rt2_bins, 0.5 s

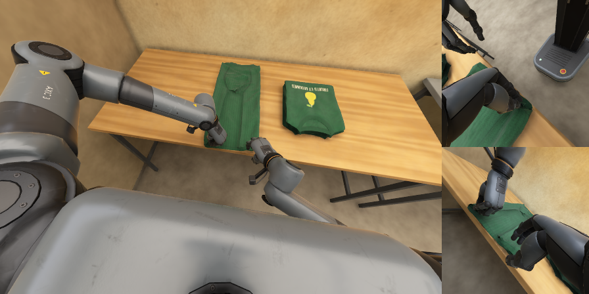R 398 -78 83, 24 10 -97, 90 36 26, 35, tips 16 21 123, 26 72 125, 6 73 125, -15 73 121. L 447 106 33, 11 36 -93, 27 89 38, 0, tips 14 -41 124, 23 -47 124, 6 -53 126, -13 -48 121. Base. Head 9 62. Camera 114 10 641, 46 7 -88, 16 -99 0

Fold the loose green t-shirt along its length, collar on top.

0 128 128 128 128 128 128 162 128 128 128 128 128 128 128 128 128 128 128 128 128 131 128 128 128 128 255 125 147 141 129 113 136 128 116 132 128 121 129 128 128 128 128 128
